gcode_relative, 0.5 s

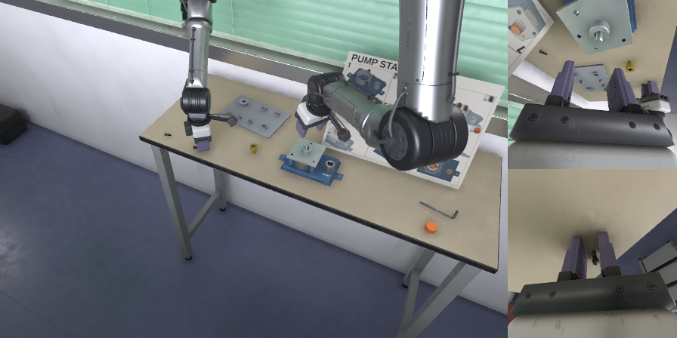R 95 -226 13, 0 0 -100, 58 82 0, 20. L -61 65 149, -17 -28 -95, 93 -36 -6, 46. Base. Camera 624 460 798, -51 -45 -73, -66 75 0

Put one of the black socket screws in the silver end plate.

T1 G91 G1 X0.0 Y0.0 Z0.0 A0.0 B0.0 C0.0 S0.0
T2 G91 G1 X0.0 Y0.0 Z0.0 A0.0 B0.0 C0.0 S19.2
